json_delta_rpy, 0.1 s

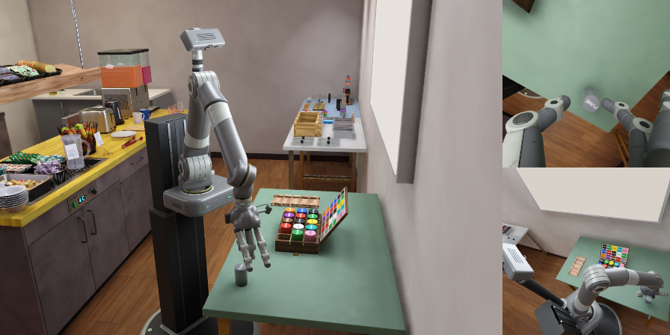R 500 -169 115, 2 0 -100, 89 -47 2, 56, tips 0 -41 176, 30 124 157, 0 38 178, -30 125 157. Base. Camera 1391 -1097 864, -64 70 -33, 74 67 -3

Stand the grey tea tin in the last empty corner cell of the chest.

{"arm": {"position": {"x": 0.4, "y": -7.7, "z": -5.2}, "rotation": {"roll": -0.1, "pitch": 0.1, "yaw": 1.8}}}
